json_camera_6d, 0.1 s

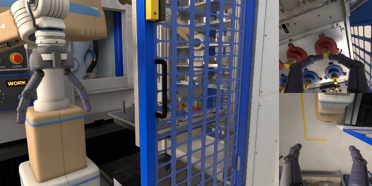R -190 42 485, 2 98 17, 81 -12 58, 126, tips 0 -74 146, 0 74 147. L 298 43 1102, 1 99 17, 37 16 -92, 11, tips 0 15 131, 0 -13 130. Base. Camera 304, -2 -98 -17
{"right": {"position": [-0.190, 0.042, 0.485], "rotation": [-0.589, -0.128, 0.798, 0.808, -0.118, 0.578], "gripper": 0.126, "thumb": [0.000, -0.074, 0.146], "index": [0.000, 0.074, 0.147]}, "left": {"position": [0.298, 0.043, 1.102], "rotation": [0.931, -0.069, 0.359, 0.366, 0.157, -0.917], "gripper": 0.011, "thumb": [0.000, 0.015, 0.131], "index": [0.000, -0.013, 0.130]}, "base": [0.000, 0.000, 0.000]}

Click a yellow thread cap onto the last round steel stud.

{"right": {"position": [-0.190, 0.042, 0.485], "rotation": [-0.590, -0.129, 0.797, 0.808, -0.118, 0.578], "gripper": 0.126, "thumb": [0.000, -0.074, 0.146], "index": [0.000, 0.074, 0.147]}, "left": {"position": [0.297, 0.048, 1.103], "rotation": [0.931, -0.071, 0.359, 0.366, 0.158, -0.917], "gripper": 0.000, "thumb": [0.000, 0.011, 0.129], "index": [0.000, -0.006, 0.127]}, "base": [0.000, 0.000, 0.000]}
